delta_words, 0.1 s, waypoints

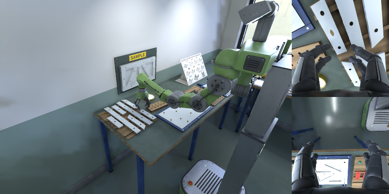R 913 680 1309, 0 100 0, -73 0 -68, 126, tips 18 -74 147, 18 74 147, -18 74 147, -18 -74 147. L -28 738 1079, 0 100 -1, -94 0 -33, 50, tips 18 33 147, 18 -33 147, -18 -33 147, -18 33 147. Base. Camera 809, 0 51 86, 100 0 0

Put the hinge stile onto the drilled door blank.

R near 1 tipaway 0i500500500 L left 16 ccw 6 open 1t500501500i500500500m500500500r500500500 B500500500
